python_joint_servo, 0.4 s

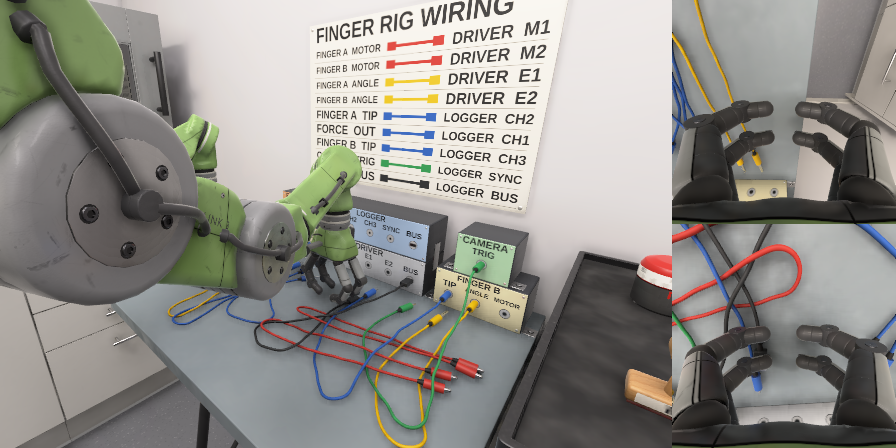R joints -22 15 32 54 135 128 70, 543 -11 13, -2 0 -100, 7 100 0, 25, tips 18 -21 130, 18 20 130, -18 21 131, -18 -22 131. L joints 16 -17 66 61 125 141 18, 466 311 60, 0 0 -100, 1 100 0, 21, tips 18 18 131, 18 -19 130, -18 -18 131, -18 18 131. Torso joints 722. Base. Camera 86 -402 370, 73 61 -32, 65 -76 1
right.servo_j([-0.378, 0.268, 0.565, 0.940, 2.353, 2.235, 1.227])
right.gripper.move(0.025)
right.move_thumb(0.018, -0.021, 0.130)
right.move_index(0.018, 0.020, 0.130)
right.move_middle(-0.018, 0.021, 0.131)
right.move_ring(-0.018, -0.022, 0.131)
left.servo_j([0.285, -0.304, 1.159, 1.056, 2.182, 2.464, 0.321])
left.gripper.move(0.021)
left.move_thumb(0.018, 0.018, 0.131)
left.move_index(0.018, -0.019, 0.130)
left.move_middle(-0.018, -0.018, 0.131)
left.move_ring(-0.018, 0.018, 0.131)
torso.move(0.722)
base.move(0.000, 0.000, 0.000)

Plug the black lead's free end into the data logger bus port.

right.servo_j([-0.377, 0.262, 0.575, 0.942, 2.346, 2.250, 1.213])
right.move_thumb(0.018, -0.020, 0.130)
right.move_index(0.018, 0.020, 0.131)
right.move_ring(-0.018, -0.021, 0.132)
left.move_index(0.018, -0.018, 0.130)
